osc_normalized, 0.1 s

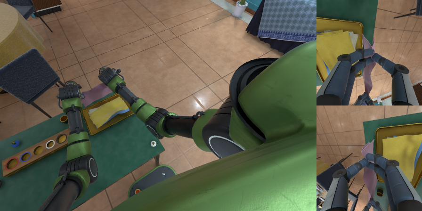R 758 -80 175, 33 0 -95, -95 0 -33, 0, tips 0 -10 143, 12 1 145, -12 0 145. L 757 111 175, 33 0 -95, 95 0 33, 0, tips 0 14 142, 12 0 141, -12 4 144. Base. Head -32 60. Camera 93 -35 902, 42 -27 -87, -53 -85 0

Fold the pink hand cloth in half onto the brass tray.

[0.003, 0.000, 0.000, 0.000, 0.000, 0.000, 1.00, 0.000, 0.000, 0.000, 0.000, 0.000, 0.000, 0.000, 0.000, 0.000, 0.003, 0.000, 0.001, 0.000, 0.000, 0.000, 1.00, 0.000, 0.000, 0.000, 0.000, 0.000, 0.000, 0.000, 0.000, 0.000, 0.000, 0.000, 0.000, 0.000, 0.000]
